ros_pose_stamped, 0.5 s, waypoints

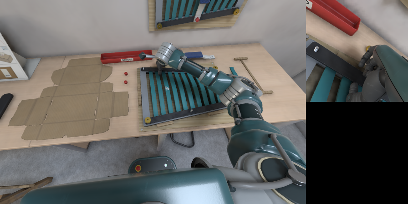R 634 -100 18, 0 0 -100, 99 -12 0, 23, tips 17 20 106, 17 73 107, 6 44 74, -10 40 66, -21 39 60. Base. Head -6 60. Camera 120 -9 535, 49 -5 -87, -10 -100 0
pose: {position: {x: 0.6337, y: -0.0997, z: 0.0177}, orientation: {x: -0.749, y: -0.662, z: -0.001, w: 0.001}}
gripper: {position: 0.0231}
thumb: {thumb_x: 0.0169, thumb_y: 0.0203, thumb_z: 0.1063}
index: {index_x: 0.0167, index_y: 0.0733, index_z: 0.1070}
middle: {middle_x: 0.0062, middle_y: 0.0436, middle_z: 0.0739}
ring: {ring_x: -0.0099, ring_y: 0.0402, ring_z: 0.0659}
little: {little_x: -0.0214, little_y: 0.0392, little_z: 0.0599}
base: {forward: 0.0000, left: 0.0000, turn_left: 0.000}
head: {pan: -0.100, tilt: 1.051}

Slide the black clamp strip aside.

pose: {position: {x: 0.6337, y: -0.1000, z: 0.0178}, orientation: {x: -0.749, y: -0.662, z: -0.001, w: 0.001}}
gripper: {position: 0.0143}
thumb: {thumb_x: 0.0169, thumb_y: 0.0253, thumb_z: 0.1063}
index: {index_x: 0.0178, index_y: 0.0654, index_z: 0.1079}
middle: {middle_x: 0.0057, middle_y: 0.0433, middle_z: 0.0745}
ring: {ring_x: -0.0099, ring_y: 0.0402, ring_z: 0.0657}
little: {little_x: -0.0210, little_y: 0.0393, little_z: 0.0592}
base: {forward: 0.0000, left: 0.0001, turn_left: 0.000}
